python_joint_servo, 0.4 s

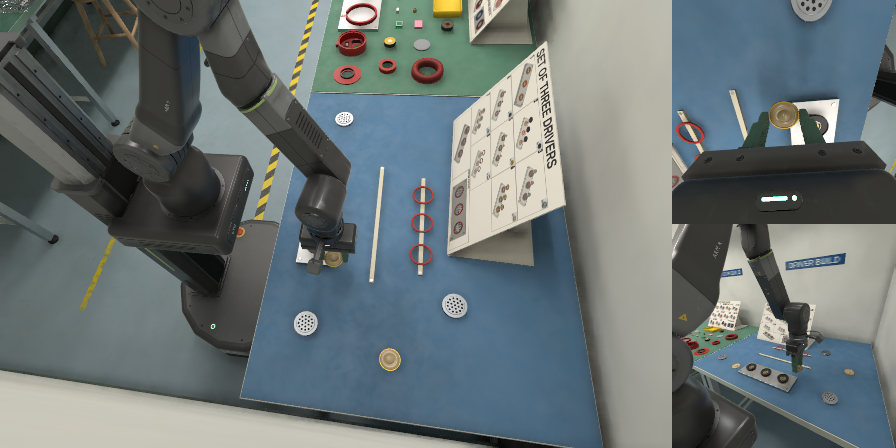R joints 9 42 109 0 29 81, 430 -124 64, 0 0 -100, -100 0 0, 43. Torso joints 493. Base. Camera 551 -449 840, -14 46 -88, 99 13 -9
arm.servo_j([0.156, 0.733, 1.899, -0.002, 0.505, 1.422])
arm.gripper.move(0.043)
torso.move(0.493)
base.move(0.000, 0.000, 0.000)

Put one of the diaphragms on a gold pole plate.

arm.servo_j([0.050, 0.701, 2.073, 0.006, 0.367, 1.519])
arm.gripper.move(0.037)
